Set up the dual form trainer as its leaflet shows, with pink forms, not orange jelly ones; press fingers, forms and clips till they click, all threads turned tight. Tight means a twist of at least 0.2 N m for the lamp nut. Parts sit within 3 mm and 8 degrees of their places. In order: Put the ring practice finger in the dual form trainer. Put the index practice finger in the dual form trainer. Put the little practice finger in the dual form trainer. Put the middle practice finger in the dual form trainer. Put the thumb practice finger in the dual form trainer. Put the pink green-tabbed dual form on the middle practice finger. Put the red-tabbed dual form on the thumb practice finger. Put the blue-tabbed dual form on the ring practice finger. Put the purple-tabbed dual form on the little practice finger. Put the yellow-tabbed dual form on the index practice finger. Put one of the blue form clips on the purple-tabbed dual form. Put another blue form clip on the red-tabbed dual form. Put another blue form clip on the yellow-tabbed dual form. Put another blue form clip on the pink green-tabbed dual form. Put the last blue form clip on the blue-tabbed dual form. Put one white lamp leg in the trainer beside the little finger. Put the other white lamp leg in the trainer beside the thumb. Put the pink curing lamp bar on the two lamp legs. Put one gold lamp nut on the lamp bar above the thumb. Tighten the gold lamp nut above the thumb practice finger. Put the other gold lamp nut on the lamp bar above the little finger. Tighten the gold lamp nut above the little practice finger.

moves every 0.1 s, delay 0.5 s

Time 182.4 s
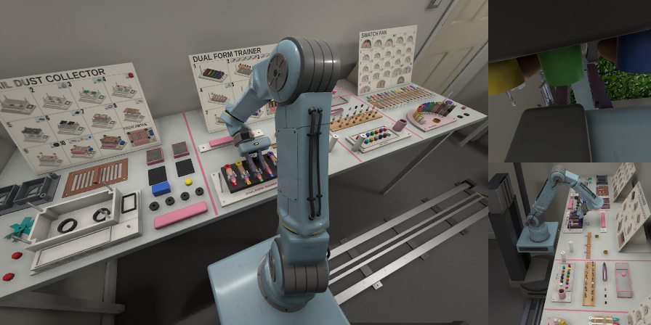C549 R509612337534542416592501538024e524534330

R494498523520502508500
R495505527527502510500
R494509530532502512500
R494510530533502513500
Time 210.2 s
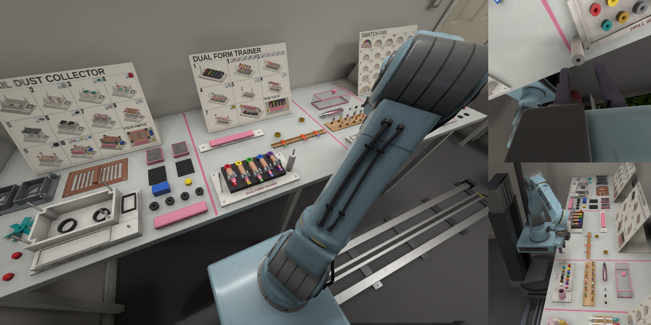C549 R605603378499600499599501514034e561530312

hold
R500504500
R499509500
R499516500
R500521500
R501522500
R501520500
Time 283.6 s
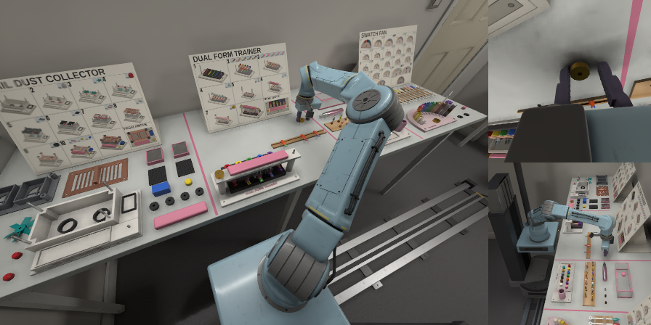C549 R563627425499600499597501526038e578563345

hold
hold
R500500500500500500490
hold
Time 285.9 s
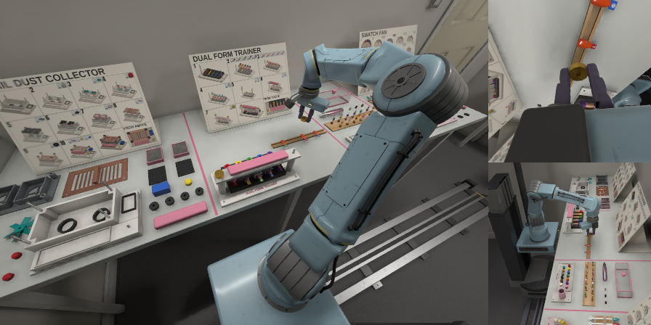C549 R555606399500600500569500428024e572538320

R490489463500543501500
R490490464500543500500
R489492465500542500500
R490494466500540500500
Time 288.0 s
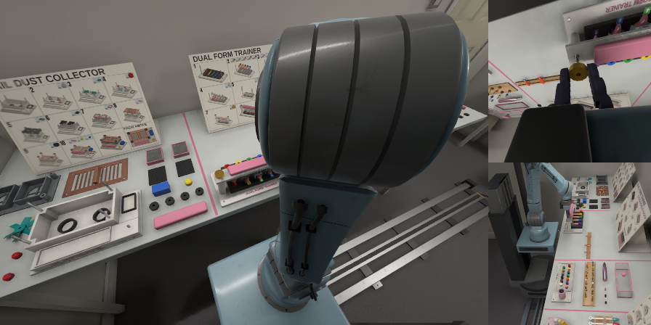C549 R542595351499600500408499462024e516519278

R500504500
R500504500
hold
hold
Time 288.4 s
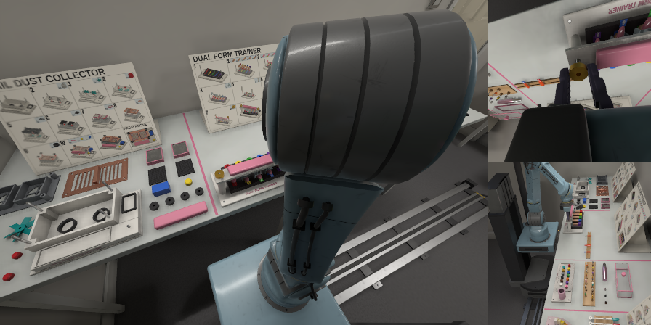C549 R542598351500600500408500462024e517519278

hold
R501502500
R501504500
R500504500
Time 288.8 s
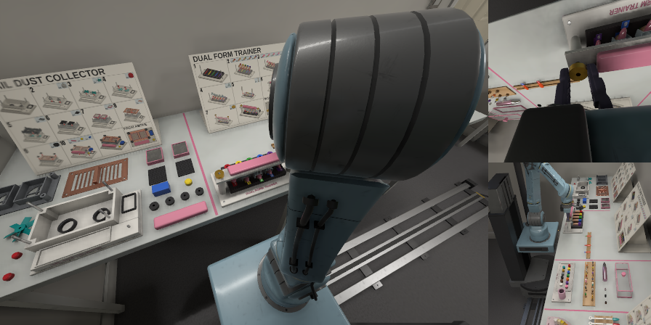C549 R542600351500600500408500462024e518519279

R500504500500502499500
R501502499500510500500
R501501498500521500500
R501501497500536499500
R501501495500548500500
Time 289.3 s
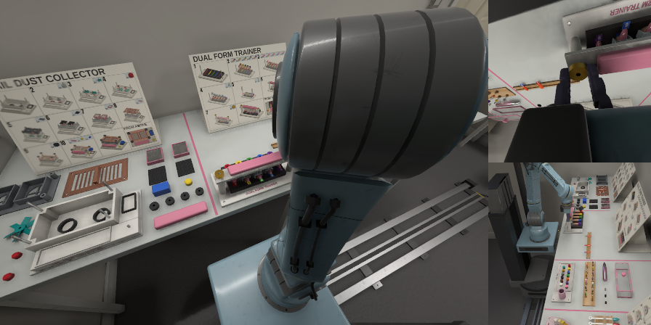C549 R542601351500600500408500462024e518519279

R500501495500554500500e474505503
R499501495500553499500e467507507
R498501496500542499500e463509511
R499501498500530499500e463512514
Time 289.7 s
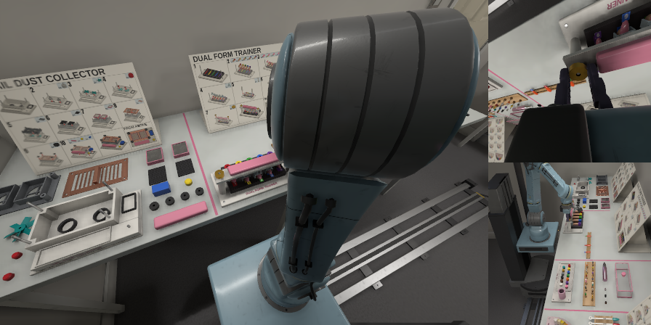C549 R542601351500600500401500483024e518519279

R500502499500516499500e475509511
hold
hold
hold
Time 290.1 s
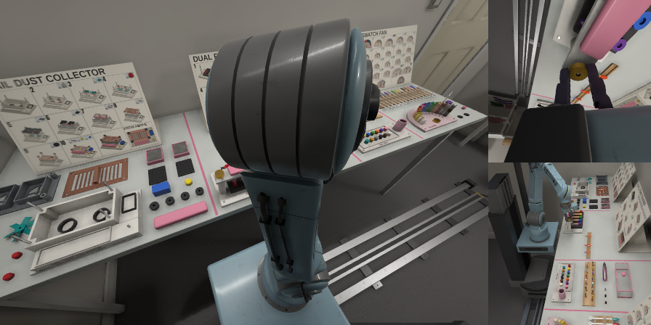C549 R541601348500600500417500556024e508521280

R501502500500500500510
R501502500500500500508
hold
hold
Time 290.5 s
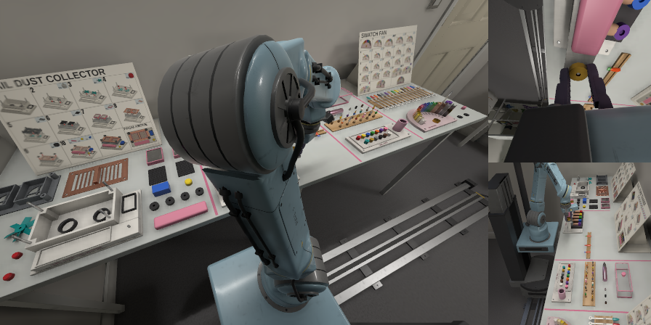C549 R541601348500600500430500571023e498524284

R501497500500495499500e496502501
R502491501500485499500e495502501
R503489502500471500504e507497496
R505492504499456500500e528491490
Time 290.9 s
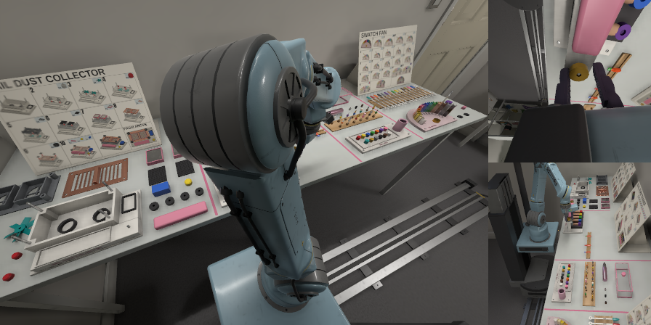C549 R541602348499600500430500571032e498524284

R505496505499447500500e540489488
R503499507500444501500e539490491
R500500508500444501500e532493496
R498500508500444500500
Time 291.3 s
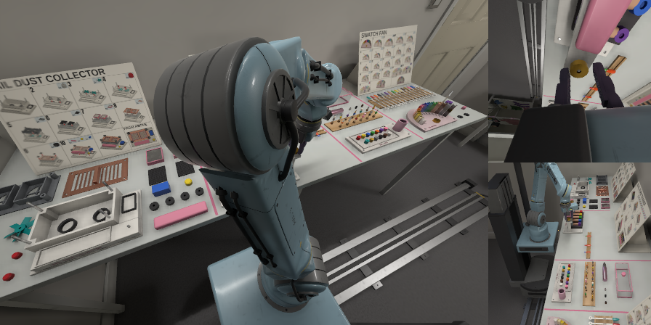C549 R542599348500600500419501559032e497524284

R496500507500444500500
R494500506500444500500
R494500505500445500500
R493500504500446500500
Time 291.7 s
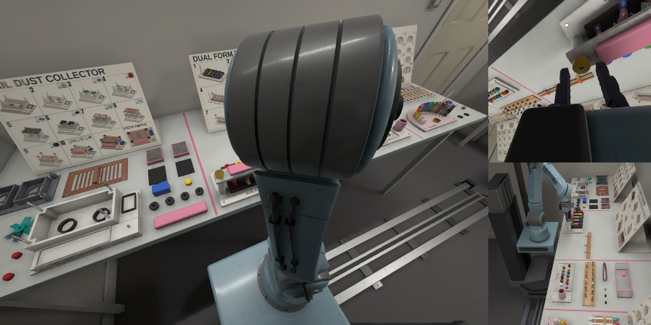C549 R543598351500600500401500483036e511520280

R492500502500447500500e502500500
R492500500500448500500e499500499
R493500498500449500500e500500498
R494500497500450500500e500500497
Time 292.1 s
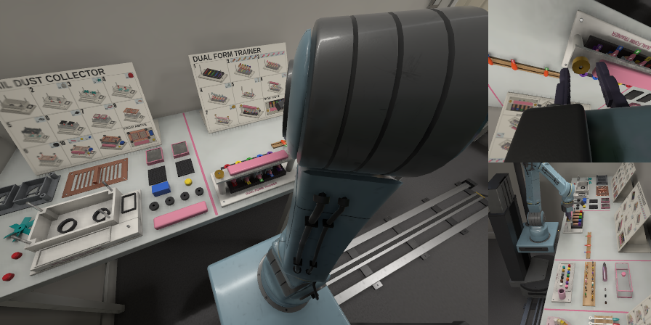C549 R542598353500600500439500420036e520518279

R494500497500451500500e498500497
R494500496500451500500
R495500494500451500500
R497500493500451500500
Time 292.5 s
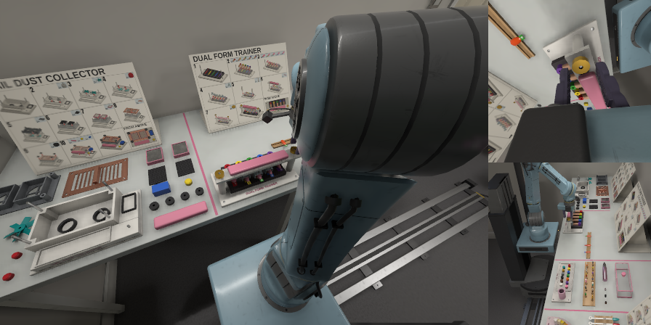C549 R538598354499600501525501403036e522518279

R498500493500452499500
R499500493500453499500
R500500493500453500500
R502500494500453500500e497500496
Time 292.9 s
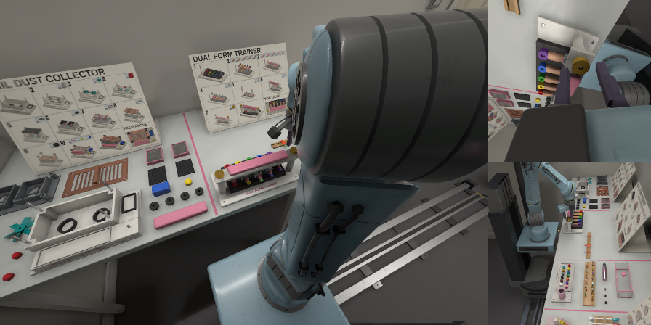C549 R535598353498600500584501446036e522518277

R503500494500453500500e497501496
R504500494500453500500e500501496
R505500495500453500500e502500496
R506500496500452500500e502500497
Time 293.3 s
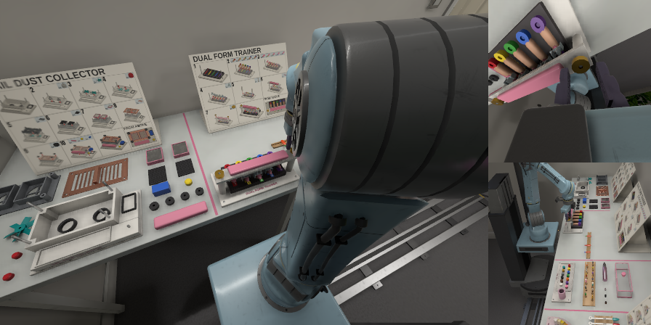C549 R535598350499600499599501516036e521518275

R506500497500453500500e503500498
R505501498500463500500e503500500
R504504499500474500500
R502508500500487500500
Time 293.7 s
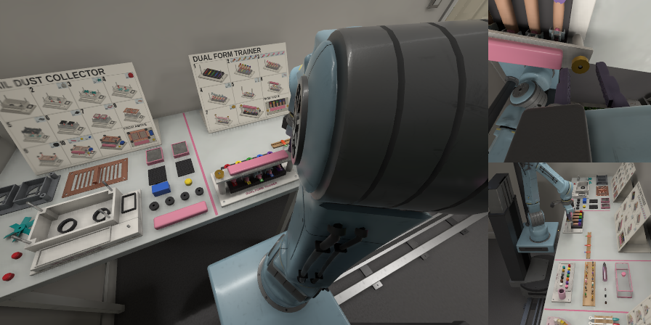C549 R536598347499600499564501576036e521518272

R500509501500496500500
R500506502
R500503503500500500482
hold
